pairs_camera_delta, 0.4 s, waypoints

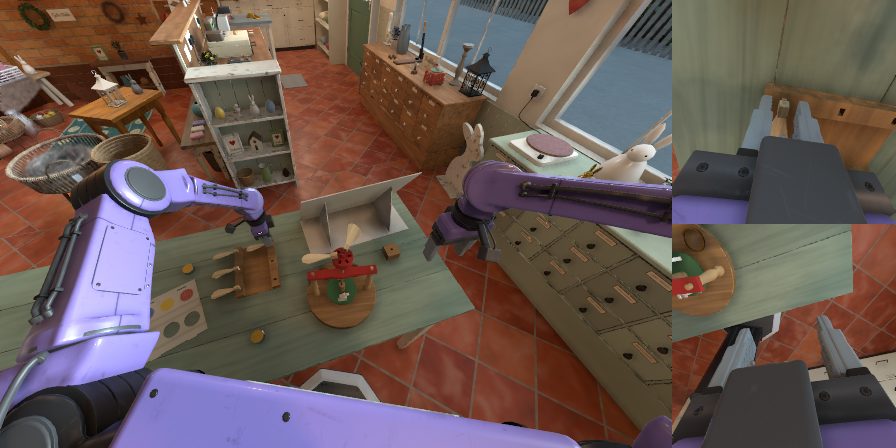R 259 66 538, 0 62 78, 98 -15 12, 70. L -255 59 843, 7 61 79, 30 75 -60, 27. Base. Camera 1530, 0 -62 -78

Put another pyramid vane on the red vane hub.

R: position x=+0 y=+0 z=+0 | L: position x=+0 y=+5 z=+7 rotation rx=+0.2 ry=+0.0 rz=+0.0 | base forward=+0 left=+0 turn_left=+0.0
